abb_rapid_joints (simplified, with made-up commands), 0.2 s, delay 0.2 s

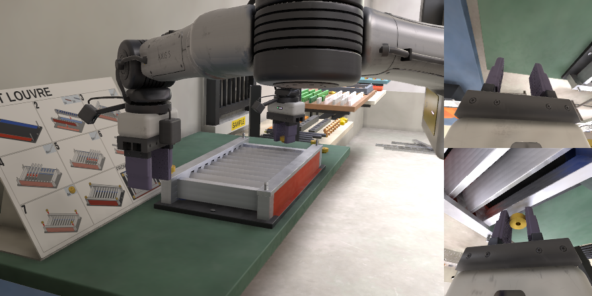R joints 100 66 -113 121 86 -76 -8, 425 -329 88, 0 0 -100, 89 -46 1, 27. L joints 104 58 -109 102 96 -82 36, 520 341 149, 0 0 -100, -11 -99 0, 48. Torso joints 266. Base. Camera 199 1008 365, 29 -93 -23, -95 -30 2
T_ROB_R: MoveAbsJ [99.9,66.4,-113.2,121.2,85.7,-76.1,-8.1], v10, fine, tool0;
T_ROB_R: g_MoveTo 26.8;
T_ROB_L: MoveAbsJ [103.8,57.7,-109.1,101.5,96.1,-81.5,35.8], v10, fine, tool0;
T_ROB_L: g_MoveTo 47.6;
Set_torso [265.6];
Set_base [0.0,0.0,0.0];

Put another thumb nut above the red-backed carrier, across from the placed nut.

T_ROB_R: MoveAbsJ [98.7,52.5,-109.8,125.5,86.8,-76.7,10.2], v300, fine, tool0;
T_ROB_R: g_MoveTo 18.4;
T_ROB_L: MoveAbsJ [103.9,57.7,-109.1,101.6,96.1,-81.5,35.8], v10, fine, tool0;
Set_torso [266.8];
